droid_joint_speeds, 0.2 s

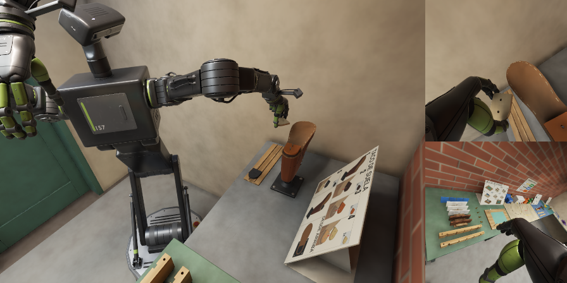R joints 134 9 -81 79 -85 101 -109, 426 35 607, 0 0 -100, 100 0 0, 96, tips 15 -12 123, 21 106 124, 4 106 125, -13 107 122, -28 104 102. L joints 115 27 94 118 -100 -31 -3, 28 646 272, 3 0 -100, 76 -64 2, 56, tips 16 -10 125, 24 -85 125, 6 -79 125, -10 -43 56, -22 -41 51. Torso joints 471. Base. Camera 831 333 781, -82 2 -58, 9 99 -10

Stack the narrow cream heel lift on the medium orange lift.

[0.00, 0.00, 0.00, 0.00, 0.00, 0.00, 0.00, 0.00, 0.000, 0.000, 0.000, 0.000, 0.000, 0.000, 0.000, 0.000, 0.000, 0.000, 0.000, 0.000, 0.000, 0.000, 0.000, -0.33, -0.16, 0.02, -0.07, -0.33, -0.29, 0.78, 0.57, 0.000, 0.000, 0.000, 0.000, 0.000, 0.000, 0.000, 0.000, 0.000, 0.000, 0.000, 0.000, 0.000, 0.000, 0.000, 0.000, 0.000, 0.000, 0.00]
